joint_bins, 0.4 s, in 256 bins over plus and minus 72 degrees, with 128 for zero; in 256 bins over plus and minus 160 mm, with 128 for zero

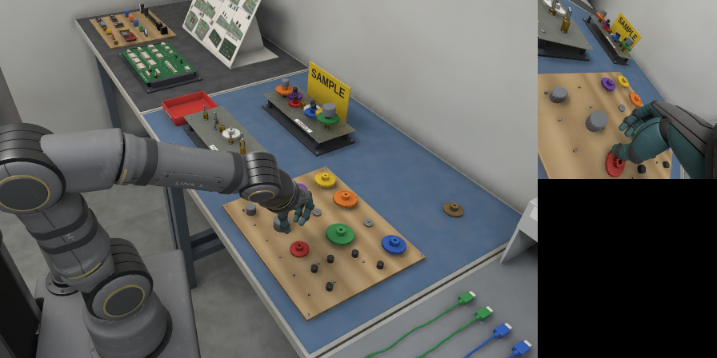R joints -18 -20 -14 133 21 34 -42, 389 73 50, 1 1 -100, 86 51 1, 21, tips 13 23 105, 20 56 106, 6 56 105. Torso joints 363. Base. Camera 179 -505 669, 20 74 -64, 97 -25 1

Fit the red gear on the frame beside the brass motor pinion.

128 129 123 128 130 129 122 66 128 128 128 128 128 128 128 128 128 128 128 128 128
